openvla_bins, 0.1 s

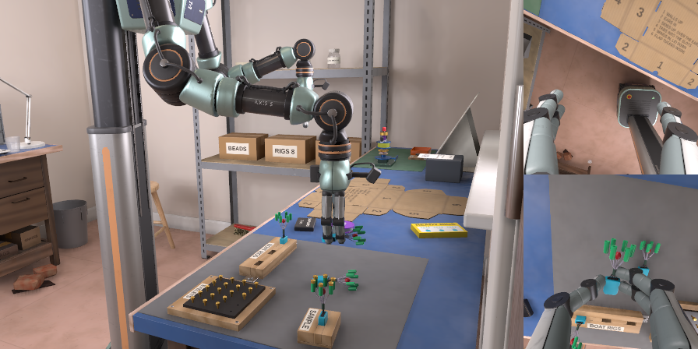R 142 113 904, 5 97 22, -26 23 -94, 13, tips 0 -15 144, 12 14 145, -12 17 146. L 147 -183 1607, 3 98 22, -7 22 -97, 126, tips 0 75 145, 12 -74 147, -12 -74 147. Base. Camera 389, -3 -97 -22

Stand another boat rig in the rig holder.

127 125 128 123 122 116 0 128 128 128 128 128 128 128 128 128 128 128 128 128 128 128 255 128 128 128 128 128 128 128 128 128 128 128 128
